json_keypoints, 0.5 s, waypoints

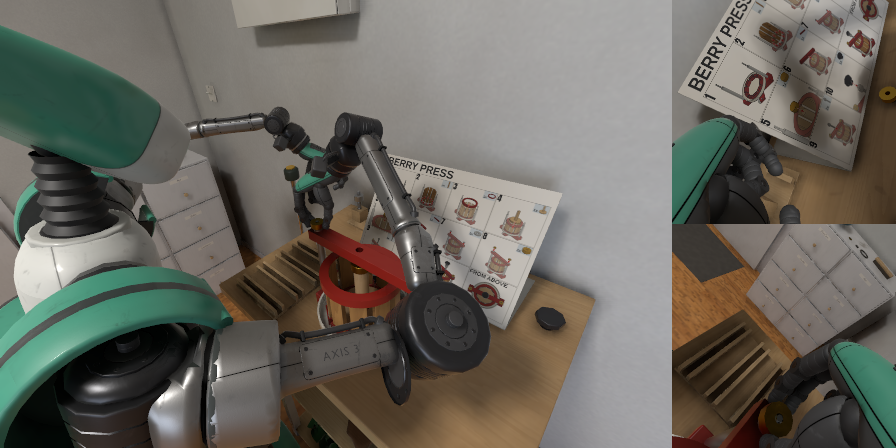R 425 11 233, 0 0 -100, -35 94 0, 23, tips 15 25 125, 24 63 126, 6 63 126, -10 40 65, -21 39 59. L 565 153 202, -1 0 -100, -76 65 1, 16, tips 17 -25 107, 17 -68 108, 6 -44 74, -10 -40 66, -22 -39 59. Base. Camera 128 -460 580, 50 68 -54, 76 -64 -10
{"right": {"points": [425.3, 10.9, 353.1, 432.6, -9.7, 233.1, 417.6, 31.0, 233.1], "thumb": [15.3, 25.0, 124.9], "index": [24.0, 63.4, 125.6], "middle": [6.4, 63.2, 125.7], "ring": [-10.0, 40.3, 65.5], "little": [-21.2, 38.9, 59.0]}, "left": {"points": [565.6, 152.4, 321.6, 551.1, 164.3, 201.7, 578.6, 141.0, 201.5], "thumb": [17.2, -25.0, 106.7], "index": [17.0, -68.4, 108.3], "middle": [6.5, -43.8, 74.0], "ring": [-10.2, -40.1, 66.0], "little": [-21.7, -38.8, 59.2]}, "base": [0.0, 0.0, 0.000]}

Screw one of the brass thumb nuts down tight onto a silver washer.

{"right": {"points": [426.3, 10.8, 353.0, 426.2, -2.4, 233.1, 425.6, 23.1, 233.0], "thumb": [19.3, 64.0, 107.9], "index": [20.7, 46.2, 119.1], "middle": [5.4, 46.2, 116.7], "ring": [-10.0, 40.3, 60.3], "little": [-20.8, 39.1, 54.3]}, "left": {"points": [565.7, 152.1, 321.6, 551.2, 164.0, 201.7, 578.7, 140.7, 201.5], "index": [16.9, -68.4, 108.3], "middle": [6.5, -43.9, 74.2], "ring": [-10.3, -40.2, 65.5], "little": [-21.4, -38.8, 59.3]}, "base": [0.1, 0.1, 0.000]}
